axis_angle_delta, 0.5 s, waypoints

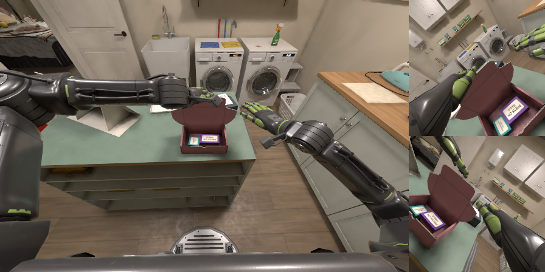R 473 -195 1022, 37 15 -91, 88 25 40, 29, tips 56 104 75, 27 143 97, 5 153 102, -17 144 97, -40 123 85. L 525 15 1070, 22 -7 -97, -94 24 -23, 28, tips 56 -104 75, 26 -140 101, 4 -154 102, -18 -145 97, -40 -123 85. Base. Head -1 49. Camera 101 -3 1411, 66 -1 -75, -1 -100 0

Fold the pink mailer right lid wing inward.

right position: 0.1 0.0 0.0; gripper: 2.8; thumb: -0.3 0.1 0.0; index: 0.0 0.0 0.0; middle: 0.0 0.0 0.0; ring: 0.0 0.0 0.0; little: 0.1 0.0 0.0
left position: -2.0 0.0 -4.0; rotation: -0.23 -0.97 -0.04 8.6; gripper: 2.8; thumb: -0.1 0.0 0.0; index: 0.1 -0.3 -0.5; middle: 0.0 0.0 0.0; ring: 0.0 0.0 0.0; little: 0.0 0.1 0.1
base: 0.0 0.0 0.0
